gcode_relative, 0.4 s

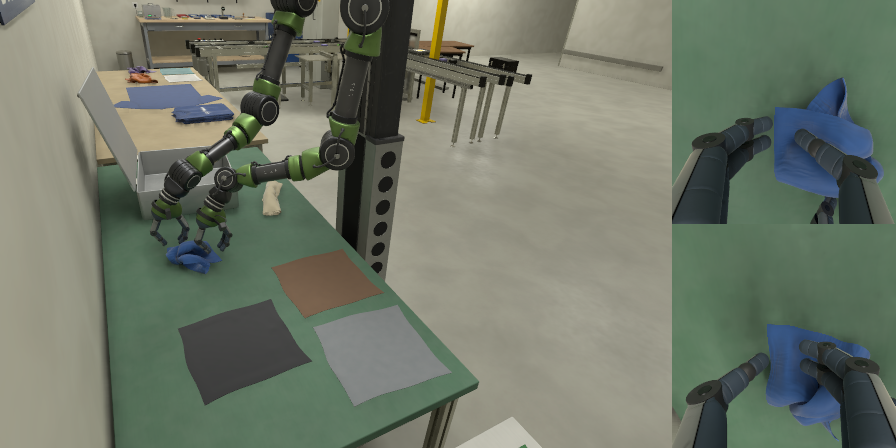R 596 -47 47, 0 0 -100, -100 3 0, 33, tips 0 -25 145, 12 25 147, -12 25 147. L 482 53 47, 1 0 -100, 99 15 1, 24, tips 0 20 144, 12 -21 146, -12 -21 146. Base. Camera 687 1210 817, -42 -75 -51, -88 47 4

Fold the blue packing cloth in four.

T1 G91 G1 X0.3 Y0.2 Z-16.5 A0.0 B0.0 C0.0 S32.8
T2 G91 G1 X0.6 Y-0.1 Z-16.1 A0.0 B0.0 C1.1 S20.0
T2 M100 (thumb) 0.0 -0.3 0.4
T2 M100 (index) 0.0 0.5 0.3
T2 M100 (middle) 0.0 0.3 0.4
